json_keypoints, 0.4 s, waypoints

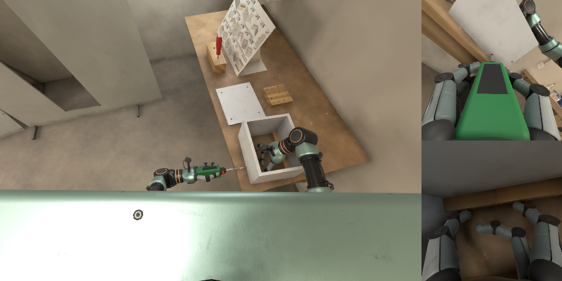R 363 -209 15, -8 47 -88, 100 7 -6, 43, tips 0 -46 145, 12 45 147, -12 -17 119. L 320 -22 14, 15 -99 0, -69 -11 71, 35, tips 0 27 145, 12 -26 146, -12 -25 146. Base. Camera 113 1 774, 42 0 -91, 1 -100 0
{"right": {"points": [373.2, -266.1, 120.6, 331.8, -211.3, 17.2, 394.8, -207.0, 13.7], "thumb": [0.0, -46.3, 144.8], "index": [11.5, 44.6, 147.1], "middle": [-11.5, -16.6, 119.2]}, "left": {"points": [301.4, 96.8, 14.3, 300.7, -24.8, 33.3, 338.6, -18.8, -5.8], "thumb": [0.0, 26.6, 144.5], "index": [11.5, -25.6, 146.1], "middle": [-11.5, -25.0, 146.2]}, "base": [0.0, 0.0, 0.000]}

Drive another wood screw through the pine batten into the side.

{"right": {"points": [372.0, -260.2, 119.4, 331.0, -202.7, 17.3, 394.1, -199.1, 13.6], "thumb": [0.0, -47.1, 145.2], "index": [11.5, 44.6, 148.2], "middle": [-11.5, -16.5, 119.4]}, "left": {"points": [303.8, 81.1, 15.8, 308.0, -39.8, 29.3, 336.2, -35.2, 0.6], "thumb": [0.0, -15.9, 120.0], "index": [11.5, 9.0, 130.9], "middle": [-11.5, 9.2, 131.1]}, "base": [0.1, 0.2, 0.001]}
